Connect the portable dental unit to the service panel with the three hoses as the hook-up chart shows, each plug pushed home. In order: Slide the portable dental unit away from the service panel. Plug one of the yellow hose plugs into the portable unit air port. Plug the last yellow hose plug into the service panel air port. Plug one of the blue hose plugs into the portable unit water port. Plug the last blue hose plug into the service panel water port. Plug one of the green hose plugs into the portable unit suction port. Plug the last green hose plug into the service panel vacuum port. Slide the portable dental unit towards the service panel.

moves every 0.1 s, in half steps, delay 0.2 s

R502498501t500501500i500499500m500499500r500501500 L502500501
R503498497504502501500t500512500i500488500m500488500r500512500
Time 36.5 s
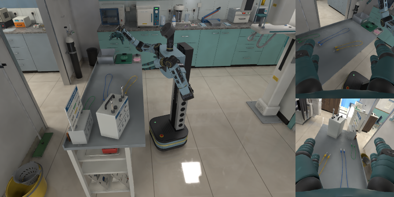C537 R420656702496524403405469496112t519434631i519566631m481566631r481434631e478696759 L503659575435536566566483574112t519566631i519434631m481434631r481566631e574707536

R503498493510502502500
R503498482526506506500t500511500i500489500m500489500r500511500
R504498469541512510500t500511499i500490499m500490499r500510499
R505498457556516516500t500511500i500489500m500489500r500511500
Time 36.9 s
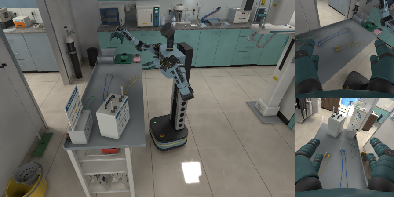C537 R420656701495527404405468496095t519445631i519556632m481556632r481444632e478695759 L502659575435536567566483574112t519566631i519434631m481434631r481566631e574707536

R505498446567522521500t500511500i500489500m500489500r500511500
R505498435575524524500t500512500i500489500m500489500r500511500
R505498422578526525500t500512500i500489500m500489500r500511500
R503500406576526526500t500506500i500489500m500489500r500511500e460424432
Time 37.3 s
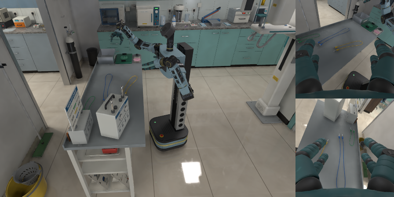C537 R420657694484555418408462493070t519458631i519544631m481544631r481456631e474688756 L502659575435536566566483574112t519566631i519434631m481434631r481566631e574707536

R502502389572526529500t500505500i500495500m500495500r500505500e468414429
R499504383562524527500t500503500i500495500m500495500r500505500e474416425
R499506390550520525500t500505499i500494499m500494499r500506499e482422426
R498508413534514518500t500512497i500483496m500483496r500517496e489440437 L504498501
